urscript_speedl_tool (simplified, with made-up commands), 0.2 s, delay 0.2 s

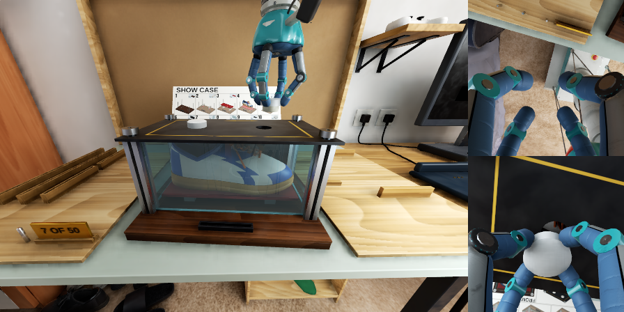R 73 17 320, 0 100 -1, -82 1 57, 33, tips 0 -22 123, 24 0 122, 0 24 123, -22 0 123. L -355 -58 166, 0 100 1, 46 -1 89, 34, tips 0 24 123, 24 0 123, 0 -24 123, -23 0 123. Base. Head -5 23. Camera 254, 0 39 92, 100 0 0

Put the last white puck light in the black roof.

right: speedl(in_tool([0.002, 0.003, 0.013, 0.00, 0.00, 0.00]), a=5)
right: rq_move(218)
right: set_thumb([0.000, 0.000, 0.000])
right: set_index([0.000, 0.000, 0.000])
right: set_middle([0.000, 0.000, 0.000])
right: set_ring([0.000, 0.000, 0.000])
left: speedl(in_tool([0.000, 0.000, 0.000, 0.00, 0.00, 0.00]), a=5)
left: rq_move(186)
left: set_thumb([0.000, 0.000, 0.000])
left: set_index([0.000, 0.000, 0.000])
left: set_middle([0.000, 0.000, 0.000])
left: set_ring([0.000, 0.000, 0.000])
set_base([0.000, 0.000, 0.00])
set_head([0.00, 0.00])
